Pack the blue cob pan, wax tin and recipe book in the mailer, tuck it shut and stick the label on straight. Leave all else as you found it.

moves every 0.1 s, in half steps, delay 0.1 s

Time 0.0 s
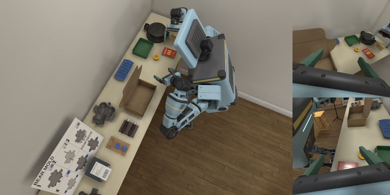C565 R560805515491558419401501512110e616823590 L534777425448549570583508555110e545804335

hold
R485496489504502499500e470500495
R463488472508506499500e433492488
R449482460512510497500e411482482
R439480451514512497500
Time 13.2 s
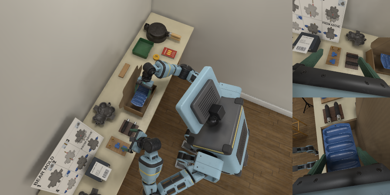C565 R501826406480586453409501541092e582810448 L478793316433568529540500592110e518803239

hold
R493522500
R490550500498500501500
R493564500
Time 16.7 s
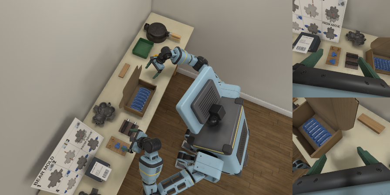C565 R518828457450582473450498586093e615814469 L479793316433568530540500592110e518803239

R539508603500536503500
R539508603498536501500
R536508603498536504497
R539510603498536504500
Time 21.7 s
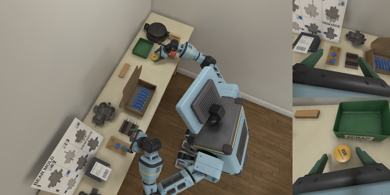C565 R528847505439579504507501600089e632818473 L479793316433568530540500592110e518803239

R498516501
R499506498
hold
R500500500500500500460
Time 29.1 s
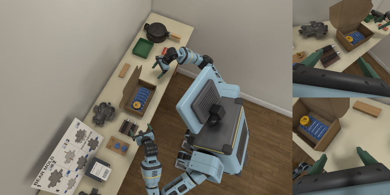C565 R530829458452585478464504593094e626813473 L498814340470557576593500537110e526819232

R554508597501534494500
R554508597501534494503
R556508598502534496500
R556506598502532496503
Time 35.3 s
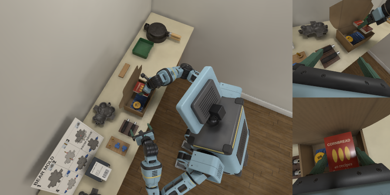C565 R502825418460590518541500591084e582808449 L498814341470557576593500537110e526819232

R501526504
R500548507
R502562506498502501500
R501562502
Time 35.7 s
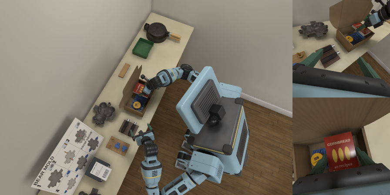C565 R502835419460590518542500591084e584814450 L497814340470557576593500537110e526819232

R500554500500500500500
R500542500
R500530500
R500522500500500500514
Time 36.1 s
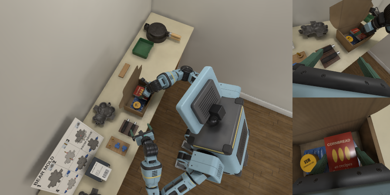C565 R502844419460590518542500591084e586819450 L497814340470557576593500537110e526819232

R502512499
hold
hold
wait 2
R498472501 L492460519497496502500
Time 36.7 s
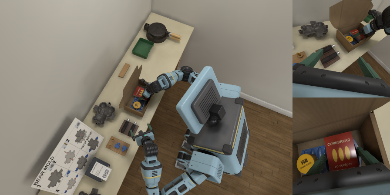C565 R502846419460590518541500591098e587819450 L497814340470557576593500537110e526819232

R498442501 L486418538494490505500
R500420503 L483402545492488506500e441446589
R501410504501496502503 L483404545492488506500e450434587
R502408513510490507500 L482404543492486506500
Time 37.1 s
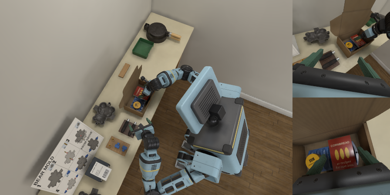C565 R502835419460590518542500591098e584814450 L495800347464559572591504542110e517813245

R504416525517484512500 L482406546492486506500
R503432530518482514500 L480414557490484507500
R504444532519480516504 L477428567490482510500
R504450532522478516500 L473470578487480512500
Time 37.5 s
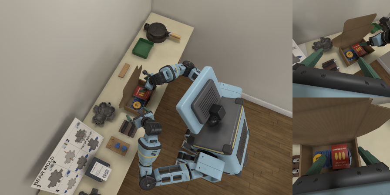C565 R503815424449583523530493595105e587804455 L490777360452562562584512552110e509792271

R504452532522480516500 L471516582487476512500
R503452530520480517500 L472556573488478511500
R503452530520478517505 L475580564490482510500
R503452530522480516500 L479590558490484507500
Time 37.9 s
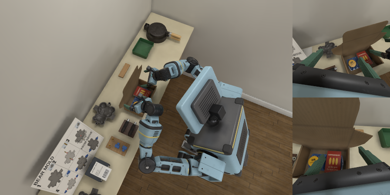C565 R504806431437573526518481597105e592801459 L485780375440563549575523562110e509789284

R504454529519482516500 L482584553492486506500
R503472518512488509500 L489552533496492505500
hold
R499498498
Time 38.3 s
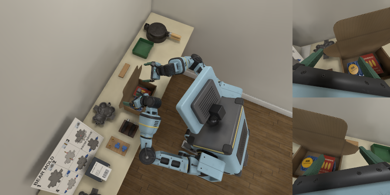C565 R504797437427563526507470595110e599799464 L481797386432563538567530568110e510794295

L500500497500500500500
hold
hold
L501500502
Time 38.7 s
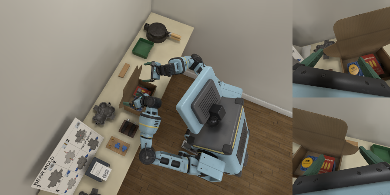C565 R504797437427563526507470595110e599799464 L481797385432563538566530568110e510794294

hold
hold
hold
R474510512498500497500 L471506511496500495500
R450522523497500492500 L447514522494500492500
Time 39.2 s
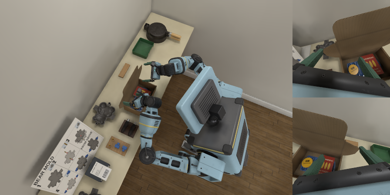C565 R502797437427564525507470595110e598800463 L479797386433564538567530568110e511794296

R444534525496500491500 L442524526496500491500
R453536520497500492492 L451530521497500492492
R474536512495506496500 L473534510501494494500
R492534503492512499483 L494534505505488494480
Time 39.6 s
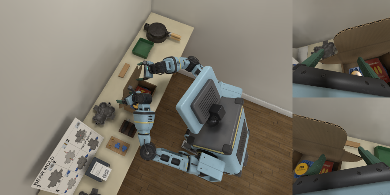C565 R492805442432569524507473596102e593801460 L469803390437569535567527569102e512795301

R505524496486520498500 L504524499509482488500
R507524490479524496481 L513522500511476482481
R503526490475526496500 L508524501512472479500
R503526490474528495475 L509524506512472479476
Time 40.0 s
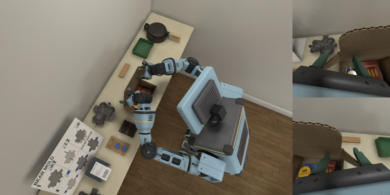C565 R495807441437573527523485596071e591803458 L471806389439573530557515580071e513797303

R505520494477526492500 L508518501509474478500
R508512494480522490468 L508512497506476478468
R509508498482518486500 L507506492502480479500
R509506498484514485465 L507504492498484477465
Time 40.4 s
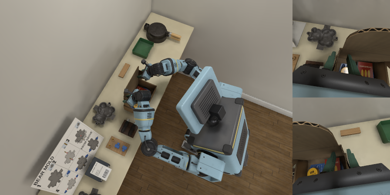C565 R497810440448582525538496592025e587802455 L473808388447582523544504590025e514796307

R510502500484514482500 L507502492495486476500
R510502500485512484500 L508502494496488478500
R506502495492506489500 L510502500
hold
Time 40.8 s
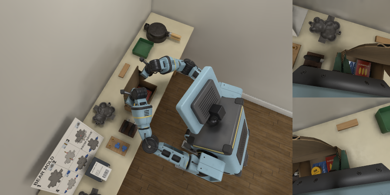C565 R498810440458588522546500589003e585800453 L474809387457589517537500593002e516794311

L503504500499500498500
R503502498496500498500
hold
R505504496497500500500 L503504500500500500500
R516506491503500510500 L515506496503500510500
R528510487508500521500 L528510491510500523500
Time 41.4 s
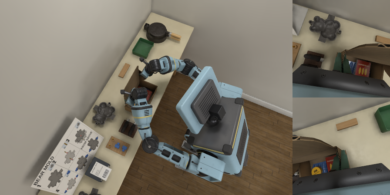C565 R498810440458588522546500589002e585800453 L474809387457588518537499593002e516794310

R534514485509500526500 L533514488512500526500
R531516485508500524500 L532516489511500524500e486522458
R525518486509498526500e542526526 L526520491511500524500e488510457
R522520489509498526500 L521522492512500526500e491512464
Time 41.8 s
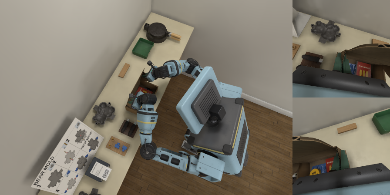C565 R504812438441575530546501589002e594807460 L480810384439575525536498593002e512800301

R520522487508498524500 L520524493511500524500e493510468
R519524488508500524500 L518526494511500524500e494500472
R517526490508498524500 L515528494511500524500e494494472
R516528488508498521500 L514528495510502523500e496494478
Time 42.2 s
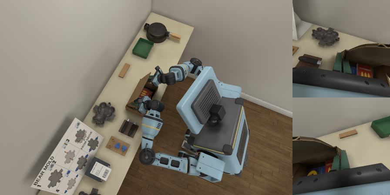C565 R509814436424553538546502589002e605815465 L485812382422554532536497593002e510801291

R508522491503498510500 L508524497504502512500e498498487
R502516496497498500500
R499512496
hold
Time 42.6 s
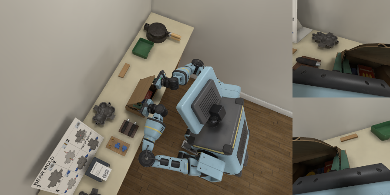C565 R511816435419543540546502589002e607817465 L487814381417543535537497593002e510800289

L497514502498500494516
hold
hold
hold
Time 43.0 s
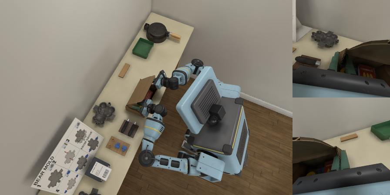C565 R511816435419543540546502589002e607817465 L486816382418546535537497593018e510801289

L506498498
L532484486e498460494
L561468475e498424491
L570458470497504500500e502428493
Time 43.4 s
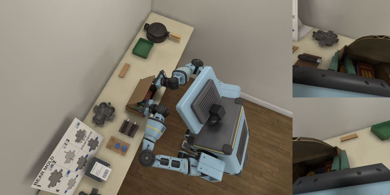C565 R511816435419543540546503589002e607817465 L492813380418546535537497593018e509797289

Re500500500 L565456474495510496495e505432486
L545456487494520495500e504442472
L527458500491530494496
L519458506490534493500
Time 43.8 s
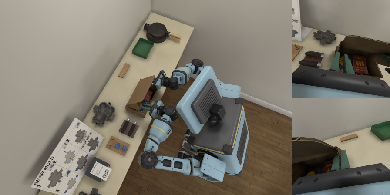C565 R511816435419543540546502589002e607817465 L504803376424549542548499588010e510782285

L519458506491534494500
L519460506491534494500
L519460506491534494496
L516460508491534494500
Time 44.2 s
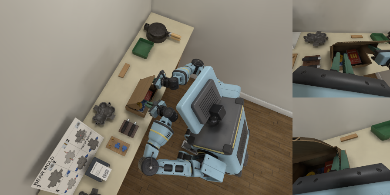C565 R511816435419543540546503589002e607817465 L509794377439555557569503572004e511778278

L511462512490534493495
L509466518491534492500
L504468525492534493500e504488502
L497470530491534494500
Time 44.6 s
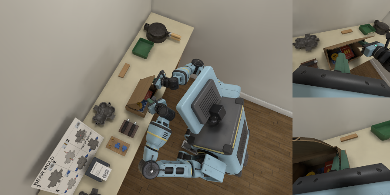C565 R511816435419543540546502589002e607817465 L512785381460563567587503549000e511775274

L492472536491534494500
L488476544491534494500
L483482550491534494500
L477490557494534495500
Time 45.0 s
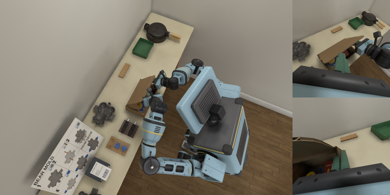C565 R511816435419543540546502589002e607817465 L509779390481569570597502524000e512774283

L477502560494530495500
L486524555496518498500
L498542544498506501500
L515546516
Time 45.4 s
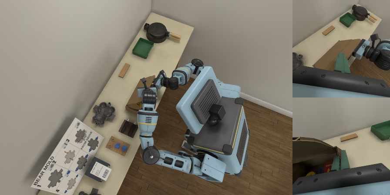C565 R511816435419543540546502589002e607817465 L506782401493572569600500510000e513776293

R499512496496498495520 L528536494500500500500
L519520488
R499504498496498498500
hold
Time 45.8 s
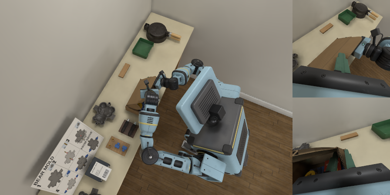C565 R511817435420545539545503589022e607817465 L510788401493572569600500510000e512779293

R504506502499498498509
R512538503500496493500
R519568506502494489500
R515574504499494488500
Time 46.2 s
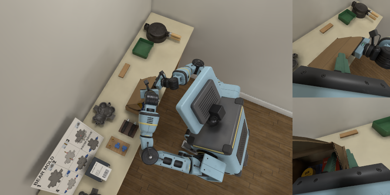C565 R513825435421549537542501591031e611820466 L510789401493572569600500510000e512779292

R508562501497498490500
R502536499
hold
hold
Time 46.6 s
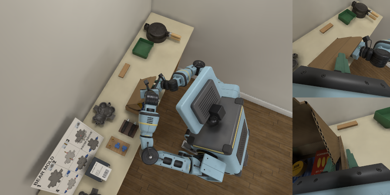C565 R514834436423553535542500591031e613823466 L510788401493572569600500510000e512779292

R500500500500500500485
hold
hold
hold
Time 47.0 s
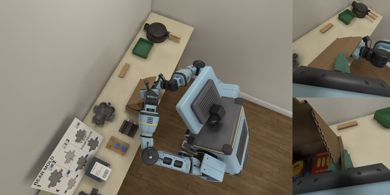C565 R514834436423553535542500591016e613823466 L510788401493572569600500510000e512779292

R500500500500500500484 L504504499
L517516492504492499500
L528532487508484501500
L530544487508480501500
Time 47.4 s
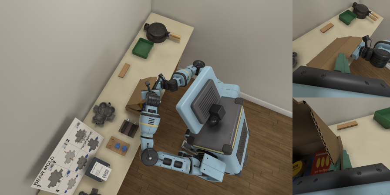C565 R514834436423553536541499591011e613823466 L512790400490570570599500514000e511780291

L524552489510476500500
L514558495511472502500
L502560499511470504500
L489560506511470504500
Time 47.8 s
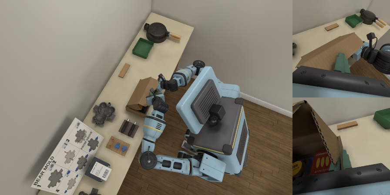C565 R514834436423553536541498591010e613822466 L516800398474564573594500533000e510784286

R500500500 L483556510512472503500e498526511
L489536506508482501500e500518510
L497516502
L498508501
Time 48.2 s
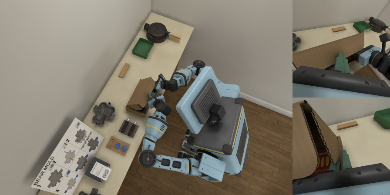C565 R514834436423553536541498591010e613822466 L513808400461557572588500548000e510789288

hold
R500500500496500501514
hold
hold
hold
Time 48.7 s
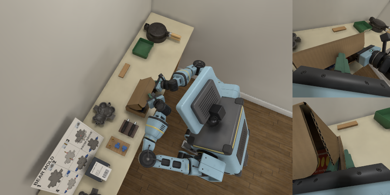C565 R514834436423553535541500591024e614822466 L513809399461557572588500548000e510789288

R503498498
R529480486
R556462478500498500500e518478514
R568456491
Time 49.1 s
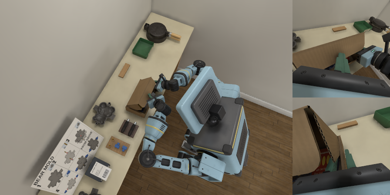C565 R518831433423553534541501591024e616820468 L513809400461557572588500548000e510790288

R564458512500498500495
R536460535497492492500
R505458554494486485494
R476454545490480480500
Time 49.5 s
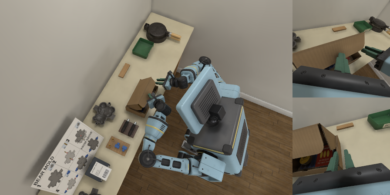C565 R529821438423556530537501593014e626812473 L514809399461557572588500548000e510790288

R458452527486476478495
R449450518485476476500
R450452513488474477493
R450458500488474477500
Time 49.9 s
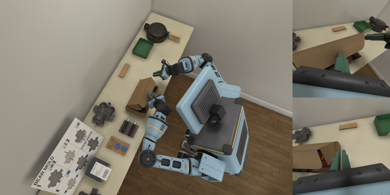C565 R521812444429569513522505597007e621807473 L514809399461557572588500548000e510790288

R449464485485476476500
R446472461485476476500
R446482438488476477500
R448494417489476478500
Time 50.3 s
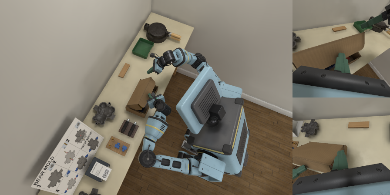C565 R509803437445583489502515599000e599799464 L514809399461557572588500548000e510790288

R450502405488478481500
R454508405490480483500
R460516410491484484500
R483530440494490489500
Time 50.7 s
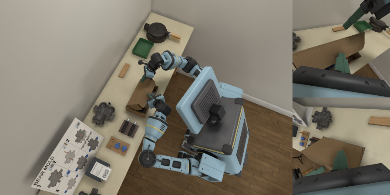C565 R498804417461588474488524596000e582795450 L514809399461557572588500548000e510790288

R502540473498496497500
R505528494
R503510500
hold
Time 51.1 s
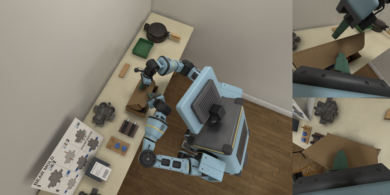C565 R498810411465589471486526596000e582799450 L514809399461557572588500548000e510790288

hold
hold
R498502501
R497502502
R497502502
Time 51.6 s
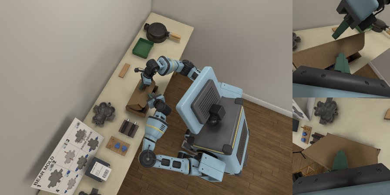C565 R498810411465589471486526596000e582799450 L514809399461557572588500548000e510790288

hold
hold
R509508496499490508500 L494516502501490502500
R520516490499482516500 L491528504505482504500
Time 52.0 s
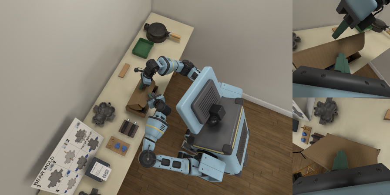C565 R498811410463588470483526595000e583800451 L513810400459557571586500550000e510790289

R522520493500480520500 L497532502505482504500
R521522492500476520500 L502526499505486504500
R522526489500476520500 L505528496
R520526490500478517500 L505524496501496502500
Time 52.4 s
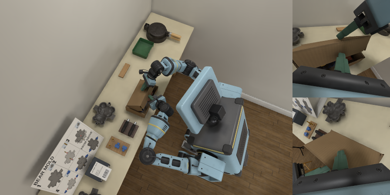C565 R502814409454581463464521591000e590808457 L515817399451554568581500558000e510795292

R514520492502484509500 L499514498
L496502501
hold
hold
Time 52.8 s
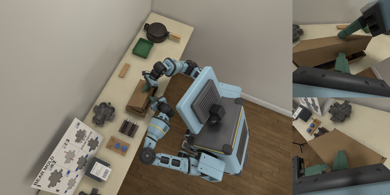C565 R504815408452578460457519588000e592810458 L516819399451554568581500559000e510796292

R511522494500488507500 L499514498e499504496
R517532492500478517500 L505530496502500503500e499516496
R520538493500474520500 L506532495e499520496
R516538491500474520500 L510526493
